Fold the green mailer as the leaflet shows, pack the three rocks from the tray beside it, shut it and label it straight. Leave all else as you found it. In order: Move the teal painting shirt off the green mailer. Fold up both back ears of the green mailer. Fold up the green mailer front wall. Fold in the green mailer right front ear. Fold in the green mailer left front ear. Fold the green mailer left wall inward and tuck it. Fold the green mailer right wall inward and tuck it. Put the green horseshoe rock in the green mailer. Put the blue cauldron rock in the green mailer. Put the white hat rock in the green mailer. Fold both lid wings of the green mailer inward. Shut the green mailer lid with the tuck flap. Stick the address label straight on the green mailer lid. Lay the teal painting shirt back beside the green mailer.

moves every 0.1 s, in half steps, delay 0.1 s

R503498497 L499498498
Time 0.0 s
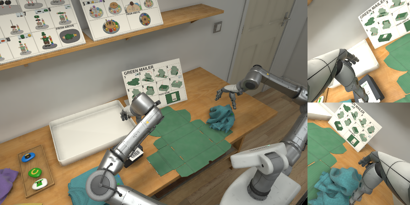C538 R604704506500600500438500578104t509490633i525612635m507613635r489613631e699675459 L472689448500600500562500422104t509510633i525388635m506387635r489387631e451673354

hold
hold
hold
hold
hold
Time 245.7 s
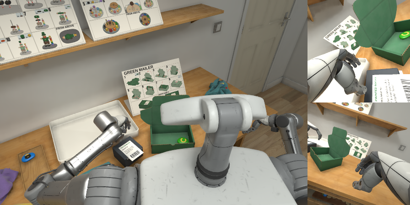C538 R610700451454588511454466582030t515527634i525574635m506573635r489574632e641704348 L452709450503600508473508404070t512492634i525406636m507406635r488406631e398683353

L366502468498468504500
L366502466496466504500
L366500468496466502500
L366502468496464502500
L364502468496464502500
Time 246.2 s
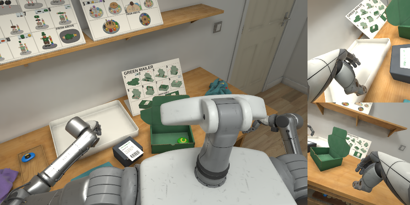C538 R610700451454588511454466582030t515527634i525574635m506573635r489574632e641704348 L417709442500600505502505400070t512492634i525406636m507406635r488406631e387674333

L364502468498466504500
L366502468498466504500
L366502468496466504500e486474469
L366502468496466502500e488474477
L366502468496466504500e491480483
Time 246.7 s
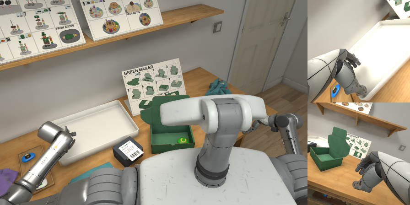C538 R610700451454588511454466582030t515527634i525574635m506573635r489574632e641704348 L381710434498600502532502405070t512492634i525406636m507406635r488406631e382667321

L366502468496464504500e493486491
L366502468496464504500
L366504468498466504500
L368506472498466504500
L386534493498472502500
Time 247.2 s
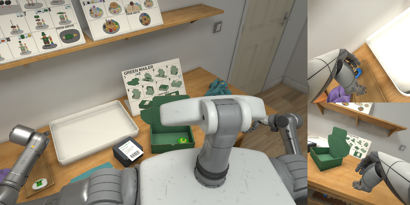C538 R610700451454588511454466582030t515527634i525574635m506573635r489574632e641704348 L345711426497600498559500420070t512492634i525406636m507406635r488406631e380663319

L412564519498480502500
L450558524498490504500
L485528515
L502504502
hold
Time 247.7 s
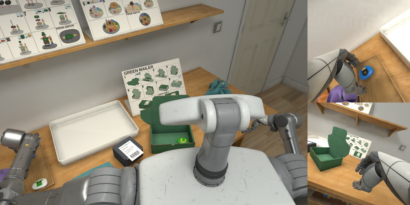C538 R609700451455588511454466582030t515527634i525574635m506573635r489574632e641704348 L328722428497600496569499427070t512492634i525406636m507406635r488406631e382667330

hold
hold
hold
R502500500 L506498500
hold
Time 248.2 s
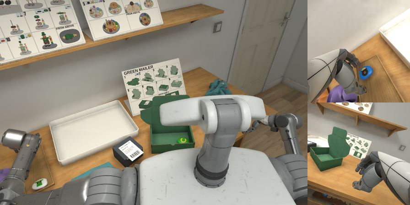C538 R609700451455588511454466582030t515527634i525574635m506573635r489574632e641704348 L329722429496600496569500427070t512492634i525406636m507406635r488406631e383667330

R504500498
L502496500
L502498500
L500500500500502500500t500498500m500501500r500502500
L487516509500514500500t501495500i500504499m500505500r500504500
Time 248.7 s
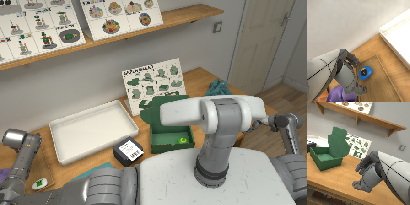C538 R610700451455588511454466582030t515527634i525574635m506573635r489574632e641704348 L329722429496600496569500427070t512492634i525406636m507406635r488406631e383667330

L474534522500526500500
L476544522500526500500t500499500i499500500m499500500
L485540513502516500500t500494500i500502500m500501500
L494534504502508502500t500499500i500501500
L500526498i500502500
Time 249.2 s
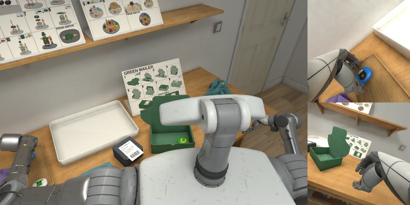C538 R610700451455588511454466582030t515527634i525574635m506573635r489574632e641704348 L324731433496600497555499417060t513486634i525410635m506410635r488410631e384668338

L502512498t500502500
L502504498
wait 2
Lt500499500i500502500m500501500r500501500
Lt501495500i500505500m500505500r500505500
hold
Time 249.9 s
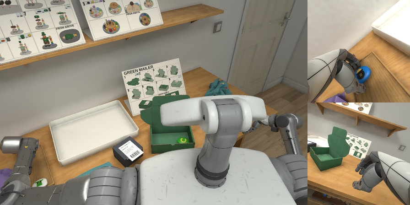C538 R610700451454588511454466582030t515527634i525574635m506573635r489574632e641704348 L324734433495600498555501416060t512487634i525411635m507411635r488410631e385670339

Lm500505500r500505500
Lt500501500i500505500m500505500r500505500
Lt500501500m500505500r500505500
Li500505500m500505500r500505500
R500498498 Lm500505500r500505500
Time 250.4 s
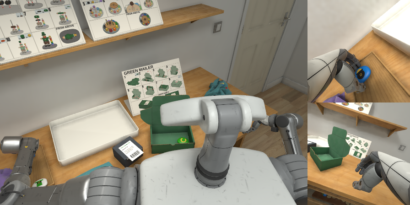C538 R610700451454588511454466582030t515527634i525574635m506573635r489574632e641704348 L324734433495600498555501416053t513485634i525414635m507419635r489418631e385670339

Li500505500m500499500r500505500
L502504496498500498500r500505500
Li500505500r500505500
Lr500505500
Lr500505500
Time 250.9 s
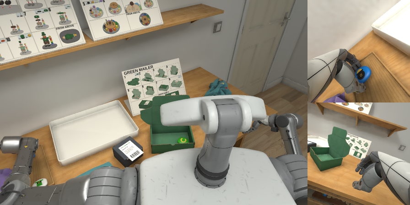C538 R610700451454588511454466582030t515527634i525574635m506573635r489574632e641704348 L324734434495600498555501416053t513486634i525415635m507419635r489425631e385670339

Li500505500r500505500
Li500505500r500505500
Li500505500r500505500
Li500505500r500505500
Li500506500r500505500
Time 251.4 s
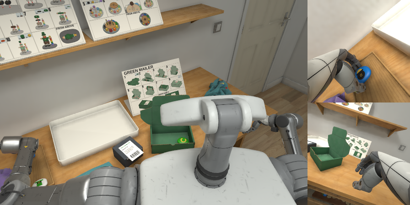C538 R610700451454588511454466582030t515527634i525574635m506573635r489574632e641704348 L324734434495600498555501416052t513486634i525417636m507419635r489434631e385670339

Lr500505500
Li500506500r500505500
Li500507499r500506500
Li500507499r500506499
Li500504499r500503499
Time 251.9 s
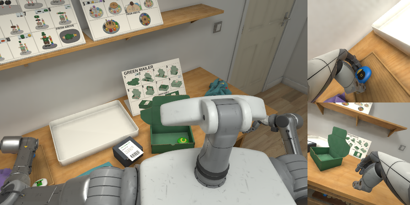C538 R610700451454588511454466582030t515527634i525574635m506573635r489574632e641704348 L324733434495600498555501416051t512487634i525421636m507419635r488439632e385670339

Lt501490500m500502500r500485499
Lt502482498i499506499m500504499
L504504496t502478497i499510498m500505499r500488500
Lt501481497i498512498
Lt501481497i498513498m500505499r500502499
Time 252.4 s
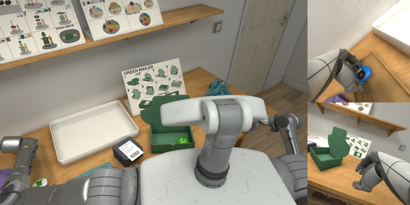C538 R610700451454588511454466582030t515527634i525574635m506573635r489574632e641704348 L324734433495600498555501416046t513483634i525421635m507421635r488426631e385670339

Lt501481497
Lt501481497i499513498
Lt501481497
Lt501481497
Lt501481497
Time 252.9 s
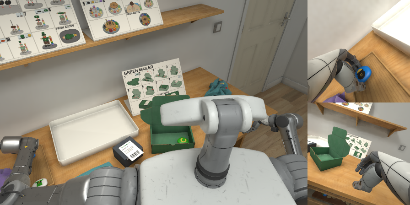C538 R610700451454588511454466582030t515527634i525574635m506573635r489574632e641704348 L324733433495600498555501416046t513483634i525421636m507421635r488428630e385670339

Lt501481497
Lt501481497
Lt501481497
Lt501481497
L502502498t501481497
L502494498t501481497
L502478498t500481497
L504432498t500481497i498514497
L510386497t500481497
L544386501500508500500t500481497
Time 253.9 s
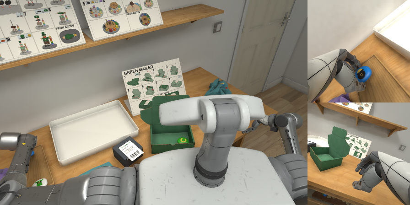C538 R609700451455588511454466582030t515527634i525574635m506573635r489574632e641704348 L324725434496600497555500417046t513483634i525421636m507421635r488428630e384667337

L586414509502518498500t500481497e481462462
L617454515502524498500t500481497e491484465
L631480516502526498500t500481497e498502474
L637496516502526496500t500481497e503514482
L639496517502526496500t500481497
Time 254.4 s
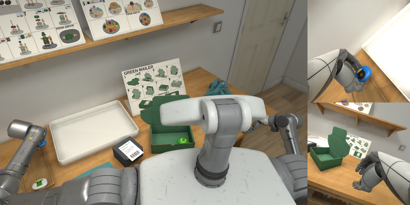C538 R610700451454588511454466582030t515527634i525574635m506573635r489574632e641704348 L350710437495600500540502408046t513483634i525421636m507421635r488428630e380660327

L639496517502528496500t500481497
L641498517502528496500t500481497
L641496517502528496500t500481497
L639496517502528496500t500481497
L639496519502528496500t500481497
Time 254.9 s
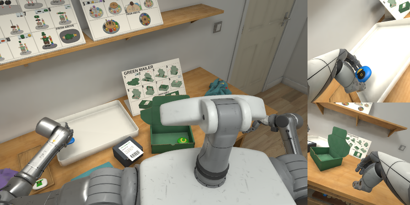C538 R610700451455588511454466582030t515527634i525574635m506573635r489574632e641704348 L385710442497600503517503401046t513483634i525421636m507421635r488428630e382665327

L639496517502528496500t500481497i499514497
L639496517504528496500t500481497
L639496517504528496500t499481497
L637496516502526498500t499481497
L637496516502526498500t499481497
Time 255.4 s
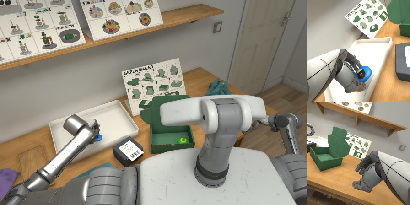C538 R610700451455588511454466582030t515527634i525574635m506573635r489574632e641704348 L421710447499600506492506400046t513483634i526421636m507421635r488428630e387673336

L637494518504528496500t499481497
L637494516504528496500t499481497
L635496514502522498500t499481497
L635498514502516500500t499481497
L637498512502510500500t499481497
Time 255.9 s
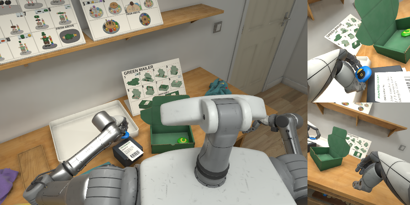C538 R610700451455588511454466582030t515527634i525574635m506573635r489574632e641704348 L457709452502600508471508405046t513483634i526421636m507421635r488428630e397682352

L638500510t499481497
L636500510502502500500t499481497
L636498510502500502500t499481497
L636498510502500502500t499481497
L636502510502500502500t499481497
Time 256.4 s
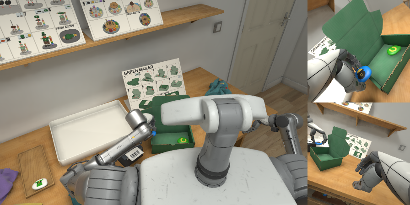C538 R610700451455588511454466582030t515527634i525574635m506573635r489574632e641704348 L493710455500600509468508406046t513483634i526421636m507421635r488428630e420692371

L627518512500500504500t499481497
L615538515496500506500t499481497e597506547
L575566518492500503500t499481497
L529588518490500503500t499481497
L499586510492500501500t499481497
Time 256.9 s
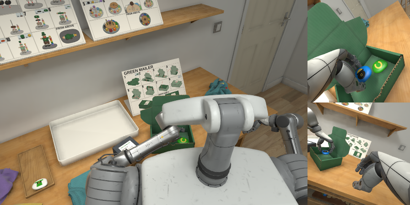C538 R610701451454588511454466582030t515527634i525574635m506573635r489574632e641704348 L521720460496600504468503405046t513483634i526421636m507421635r488428630e445696384

L492568503t499481497
L494540500t499481497
Lt499481497
L498500498t499481497
Lt499481497
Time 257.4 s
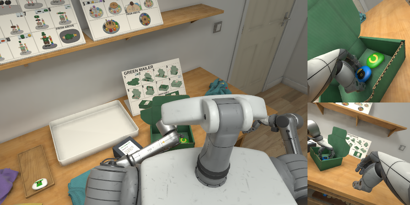C538 R610700451454588511454466582030t515527634i525574635m506573635r489574632e641704348 L521733461495600502468500405046t513483634i526421636m507421635r488428630e447699381

Lt499481497
Lt499481497
L496498498t499481497
L494496496t499481497
Lt499481497
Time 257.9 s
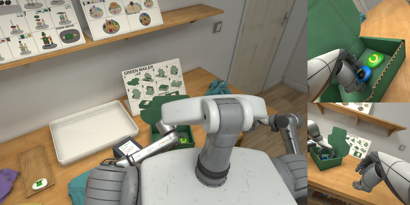C538 R610700451454588511454466582030t515527634i525574635m506573635r489574632e641704348 L520733461495600502468500405046t513483634i526421636m507421635r488428630e447699381

Lt499481497
Lt499481497
Lt499481497
L498500498t499487498i498510498m500503499
L498502498t500496500i500503500m500501500
L498506498t500501500i500499500m500499500
L498506498r500499500
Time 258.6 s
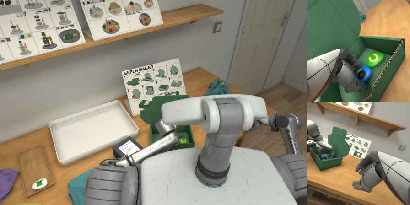C538 R610700451454588511454466582030t515527634i525574635m506573635r489574632e641704348 L520733460495600502468500405048t513484634i526421636m507421635r488428630e447699380

L498504498i500499500m500499500r500498500
L498498498t500501500i500499500m500499500
L498494498t500503500i500496500m500496500r500496500
L498490498t499506500i500491500m500492500r500490500
L500488498t499507500i499489499m500489500r500483501
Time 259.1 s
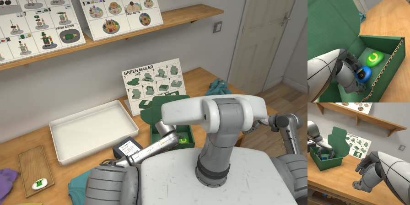C538 R610700451454588511454466582030t515527634i525574635m506573635r489574632e641704348 L520734460495600502468500405054t512487634i526417636m507417635r488425630e447699380

L500484498t499506500i499491499m500490500r500485501
L498468496t500502500r500489500
L495426490498500498500t500499500e488476523
L485392483496500494500
L449394480499500492500
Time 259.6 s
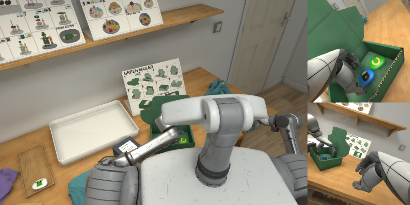C538 R610700451454588511454466582030t515527634i525574635m506573635r489574632e641704348 L520722459497600502468500405070t512492634i525406635m507406635r488406631e446697382

L411422479500500494500
L381458481502500496500
L367486484504500498500
L361498485504500498500
L361498483504500498500
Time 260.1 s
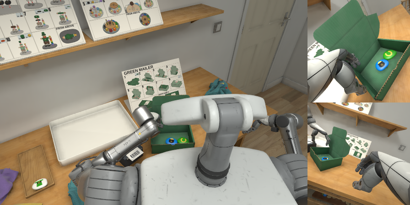C538 R610700451454588511454466582030t515527634i525574635m506573635r489574632e641704348 L494709455501600504468504406069t512492634i525406635m507406635r488406631e426693376

L361498483504500498500e401470426
L363500482504500498500e408462423
L366500472
L371500460502500500500
L376502446500500502500
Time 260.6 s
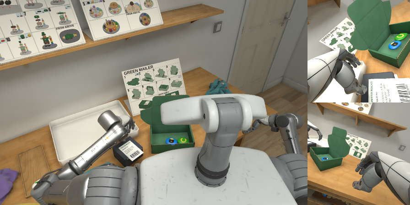C538 R610700451454588511454466582030t515527634i525574635m506573635r489574632e641704348 L458709450503600507467508406069t512492634i525406635m507406635r488406631e401685355

L381502435
L383502429498500502500
L385502429498502504500
L385502429
L385502429496500504500
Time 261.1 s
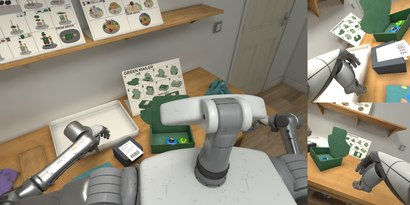C538 R610700451454588511454466582030t515527634i525574635m506573635r489574632e641704348 L427710433501600507466507406069t512492634i525406635m507406635r488406631e384669328

L385502427496500504500e470414415
L387500427e480416422
L387500427498502502500e485412431
L385502427496502504500e490412441
L385502429e498428450
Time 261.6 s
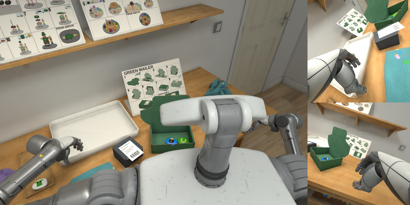C538 R610700451454588511454466582030t515527634i525574635m506573635r489574632e641704348 L396710414499600505465505407069t512492634i525406635m507406635r488406631e377646304

L385502429496500504500
L387502429
L387502427496502504500
L385504427496502504500
L395514434
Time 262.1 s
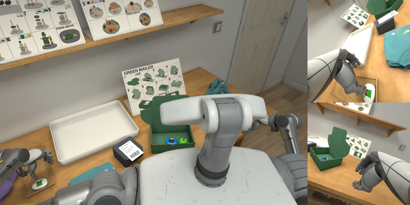C538 R610700451454588511454466582030t515527634i525574635m506573635r489574632e641704348 L366711396497600504463502407069t512492634i525406635m507406635r488406631e378635292

L431546463496500502500
L466568493
L490550505
L500518502
hold
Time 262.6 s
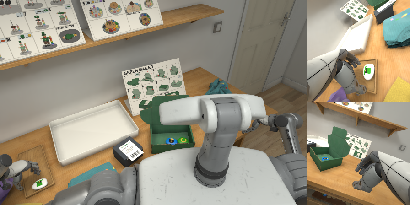C538 R609700451455588511454466582030t515527634i525574635m506573635r489574632e641704348 L352721390496600502463500407069t512492634i525406635m507406635r488406631e379644292

L504498496500500502500
hold
hold
hold
hold
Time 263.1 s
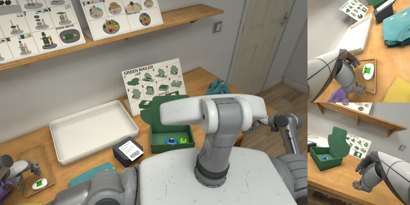C538 R610700451455588511454466582030t515527634i525574635m506573635r489574632e641704348 L352722390495600502463500407069t512492634i525406635m507406635r488406631e379644292

L504496498
L506496496
hold
hold
L504498500500504500500
L510508507500526500500t500503500i500498500m499498500r500497500
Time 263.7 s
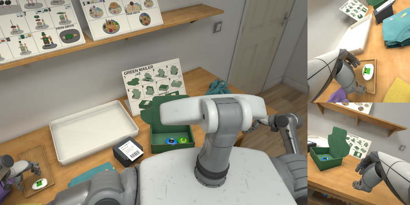C538 R610700451455588511454466582030t515527634i525574635m506573635r489574632e641704348 L353721390495600502463500407069t512492634i525406635m507406635r488406631e379644292

L517520513500550500500
L521526518500562500500m500498500
L521528516500560500500
L515530511500544500500
L510532505500526500500
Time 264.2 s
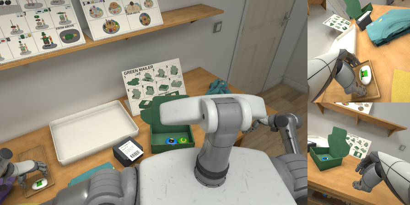C538 R610700451455588511454466582030t515527634i525574635m506573635r489574632e641704348 L356726393496600503433500426074t511494634i525404635m506404635r488403631e379653303

L506528500
L504520498
L502510498500500500500
hold
Li500499500
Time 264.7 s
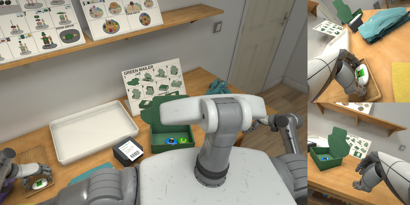C538 R610700451455588511454466582030t515527634i525574635m506573635r489574632e641704348 L358734394497600504422500438074t511494634i525405635m507404635r488403631e380658308

hold
Lt500498500i500503500m500502500r500503500
Lt501495500i500506500m500505500r500506500
hold
L500500498t501495500i500507500m500505500r500506500
Lt500501500i500506500m500505500r500505500
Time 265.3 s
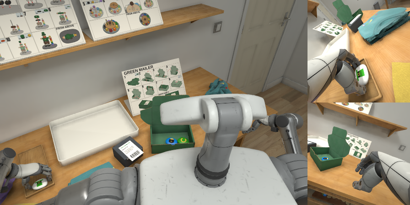C538 R610700451454588511454466582030t515527634i525574635m506573635r489574632e641704348 L358734394497600504422501438068t512492634i525407635m507408635r488408631e380658308

Lt500501500i500506500m500505500r500505500
Li500506500m500505500r500505500
Lm500505500r500505500
Li500505500m500499500r500505500
Li500505500r500504500
